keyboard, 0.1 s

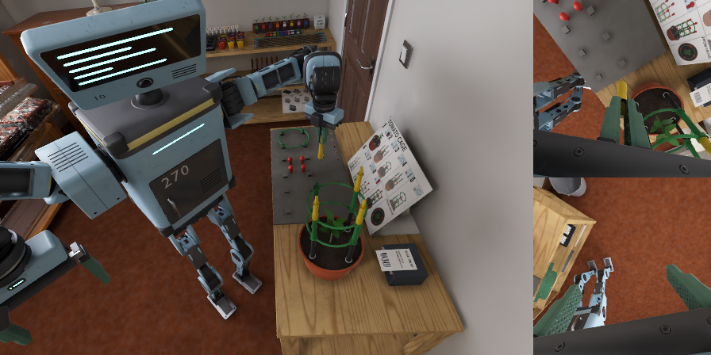R -348 413 153, 3 100 -2, -70 0 -72, 110. L 133 581 722, 0 100 0, 72 0 -69, 7. Base. Camera 973, -6 72 69, 100 9 0

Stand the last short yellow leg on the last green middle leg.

L> a4 r13 s19 x7
